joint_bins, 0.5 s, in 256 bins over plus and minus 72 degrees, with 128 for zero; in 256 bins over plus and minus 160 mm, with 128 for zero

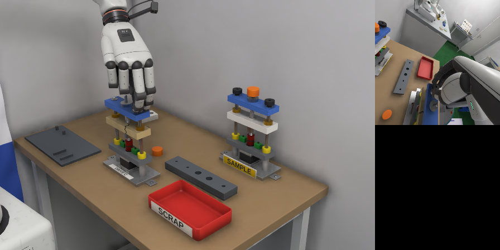R joints -18 22 96 -61 110 104, 544 46 219, -1 1 -100, -42 -91 0, 14, tips 23 50 176, 34 85 177, 8 85 177, -14 58 83, -30 58 75. Torso joints 531. Base. Camera -166 -754 651, 67 61 -42, 66 -75 -1

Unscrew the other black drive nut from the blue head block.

126 94 172 126 52 91 0 127 128 128 128 128 128 128 128 128 128 129 127 128 129 128 128 128 128 128
